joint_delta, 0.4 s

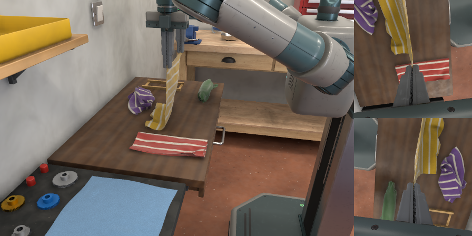R joints 127 24 -107 101 -58 84 -20, 547 -81 1065, 0 0 -100, 100 0 0, 2. L joints 122 32 -100 104 117 -91 -21, 548 133 1064, 1 0 -100, -100 1 -1, 2. Torso joints 595. Base. Camera 325 1048 1333, 18 -88 -45, -98 -21 1

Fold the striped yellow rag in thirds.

R499518487611481442575499 L487526496611483543575503 B500500500
